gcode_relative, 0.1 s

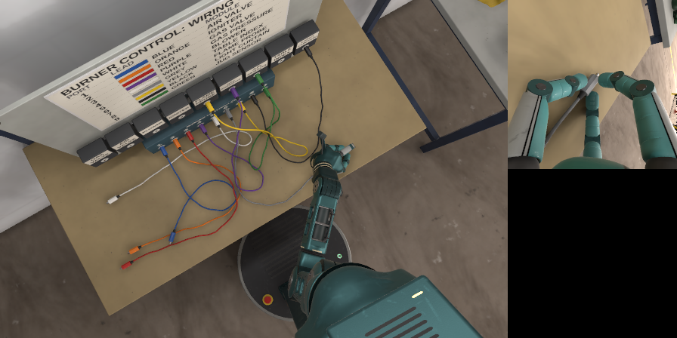R 307 -308 20, 5 -78 -63, -85 -37 38, 18, tips 0 -17 152, 15 9 153, -15 9 152. Base. Camera 269 62 1281, 11 -6 -99, -51 -86 0

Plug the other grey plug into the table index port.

G91 G1 X0.0 Y0.0 Z0.0 A0.0 B0.0 C0.0 S11.8
M100 (thumb) 0.0 1.1 -0.7
M100 (middle) 1.9 -0.5 -0.6
